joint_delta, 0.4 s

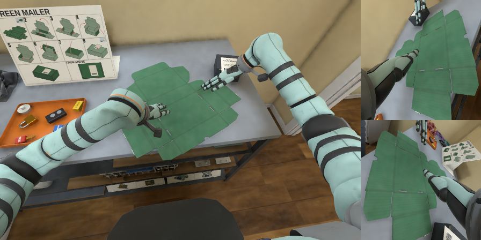R joints 48 42 -18 76 111 -107 -19, 551 -254 907, -3 -8 -100, 26 96 -9, 22, tips 47 87 62, 22 118 85, 3 127 88. L joints 50 30 -48 121 72 -116 88, 418 31 910, -9 4 -100, -90 42 10, 25, tips 47 -87 63, 23 -121 81, 3 -129 86. Torso joints 255. Base. Head -8 50. Camera 128 -12 1369, 55 -9 -83, -14 -99 2

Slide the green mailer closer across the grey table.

R513557471558534534522499t500500500i500503496m500503496 L550528481538530481558499t500500500i500500500 T458 B500500500
